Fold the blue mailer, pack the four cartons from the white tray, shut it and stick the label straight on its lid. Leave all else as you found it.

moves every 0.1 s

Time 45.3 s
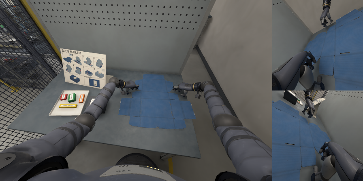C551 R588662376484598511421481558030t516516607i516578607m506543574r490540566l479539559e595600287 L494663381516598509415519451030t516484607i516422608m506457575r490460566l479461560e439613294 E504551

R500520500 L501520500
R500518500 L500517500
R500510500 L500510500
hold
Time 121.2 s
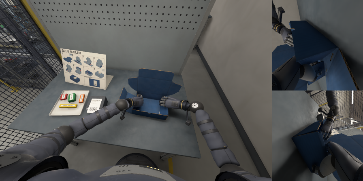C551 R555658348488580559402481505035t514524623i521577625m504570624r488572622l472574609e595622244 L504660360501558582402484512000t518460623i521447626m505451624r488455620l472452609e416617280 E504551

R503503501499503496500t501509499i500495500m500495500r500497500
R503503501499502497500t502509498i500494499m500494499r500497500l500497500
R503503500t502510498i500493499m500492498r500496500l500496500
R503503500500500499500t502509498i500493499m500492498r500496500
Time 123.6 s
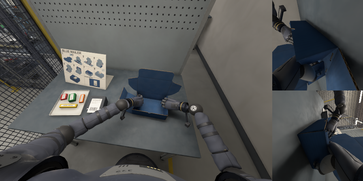C550 R558660349496576565401489507009t514536623i521561624m504559625r487558621l473561609e596622242 L504661361501558582402483512000t518460623i522447626m505451624r488456620l472452609e417617281 E504551

R501522499508498499500
R501524498507497499500
R501525498m500494497
Ri500496498
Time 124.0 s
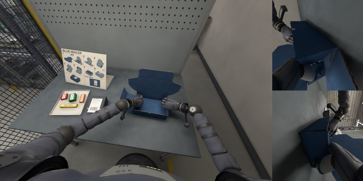C550 R559660350500572569400494506004t517537622i521556622m504556623r488557620l473561609e596623242 L504660361501558582402484512000t518460623i522447626m505451624r488456620l472452609e418617282 E504551

hold
Rt502524489
Rt501519492i500496498m500497498
R500525496502499507500t500507498i500498500m500499500
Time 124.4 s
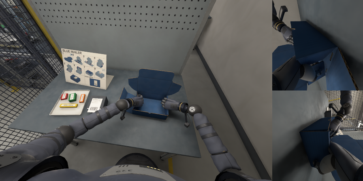C550 R559660350501572570400496505004t518537622i521557622m504556624r488557620l473561609e597623242 L504660361501558582402484512000t518460623i522447626m505451624r488456620l472452609e418617282 E504551

R500526496t499499500i500501500m500501500r500501500l500501500
Rt499498500i500502500m500502500r500502500l500502500
Rt500498500i500504500m500503500r500504500l500504500
Rt500498500i500505501m500505500r500505500l500505500
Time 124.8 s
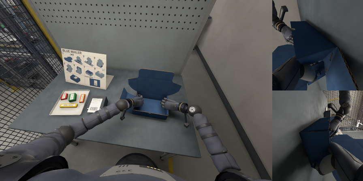C550 R558660350499572569400494506010t516533623i521559622m504558624r488559620l473563609e596623241 L504660361501558582402484512000t518460623i522447626m505451624r488456620l472452609e418617281 E504551

Rt500488501i500514502m500513501r500513501l500513500
R503522496498500501500t499479501i500518502m500516501r500518501l499517500
R504522495491503499500i500514502m500515501r500516501l500514500
R504520497489504497500t499491501m500510501
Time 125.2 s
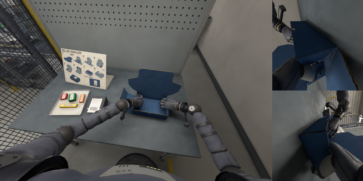C550 R558662348501580559401493511045t516515624i521576625m504574625r487576621l472580609e596622243 L504660360501558582402484512000t518460623i522447626m505451624r488456620l472452609e417617281 E504551

R504516499490503495500i500502500
R503513500489504494500i500501500
R504512501488505494500m500501500
R505512500485506494500i502500501
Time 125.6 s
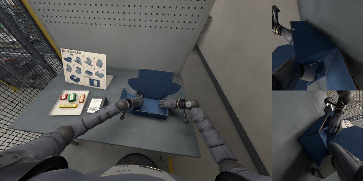C550 R559663347510590543402502518051t515514625i519580625m504579625r487579621l473582609e596621249 L504660360501558582402483512000t518460623i522447626m505451624r488456620l472452609e417617281 E504551

R506513500484506494500
R505514499489504494500
Ri503496501
Ri503495501
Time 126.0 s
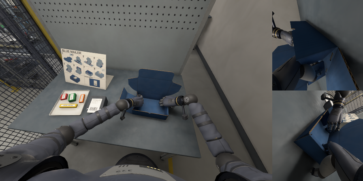C550 R559663346515594530403508523052t515514625i519583625m504579625r487579621l473582609e595621254 L504660360501558582402483512000t518460623i522447626m505451624r488456620l472452609e417617281 E504551

hold
Ri503494501
Ri504493501 L497502503
Ri504493501 L493499504
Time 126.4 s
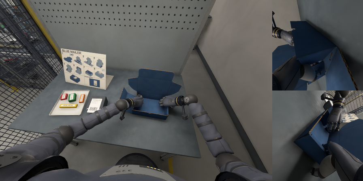C550 R559663346514594530403507523052t515514625i519582625m504579625r487579621l473582609e595621254 L503660360501558581402483513000t518460623i522447626m505451624r488455620l472452609e417617281 E504551

Ri504492501 L489498505
Ri504492501 L487499505t500473487i498521490m500507497r502506497
Ri504491501 L490499505
Li498518491r502508495
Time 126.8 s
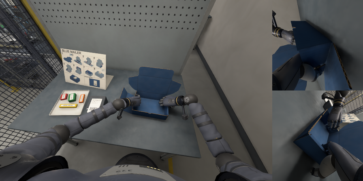C550 R559663346514594530403507523052t515514625i520581626m504579625r487579621l473582609e595621254 L499660361501558581402483513000t517462624i519449625m505450625r489452622l472452609e413615281 E504551

Ri504491500 Lt501471486i500516493m500508496r501507496
Ri504490500
Ri504490499 Lt501476490i500513495m500506497r500505497
Ri504490499 L499498504t500491497i502506498m501503499r500502499
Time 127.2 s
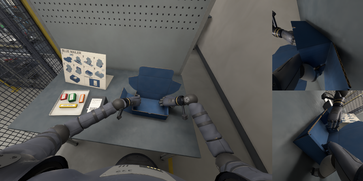C550 R559663346514594530403507523051t515514625i521581626m504579625r487579621l473582609e595621254 L499660361501558581402483513000t517462624i520449626m504449625r489451622l472452609e412615281 E504551

Ri504490499 L499496504t500501500i501500500m501500500r500499500l500499500
L499495503t500502500i500497500m500498500r500498500l500498500
Ri504490500 L500493502499499500500t500502500i500494501m500497500r500498500l500496500
L500483498492500497500t500503499i500493500m500496499r500497500l499495500
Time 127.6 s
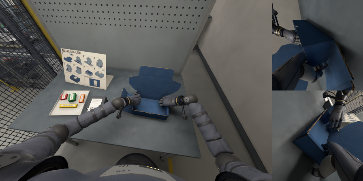C551 R559663347514594530403507524051t515514625i521580625m504579625r487579621l473582609e595621254 L499657360501560580402484513005t517465624i520445626m504446625r489448622l473449609e412614281 E504551

Ri503490500 L499472492483502495500t499509500i500488501m500489500r500490500l500487500
L498464489477502493500t499508500i500492499r500492499
Ri503489500 L496460488473502492500t499504500i501495499r499490500l500492500
L490462492471501491500t499499500r499494500l500494500e486474517
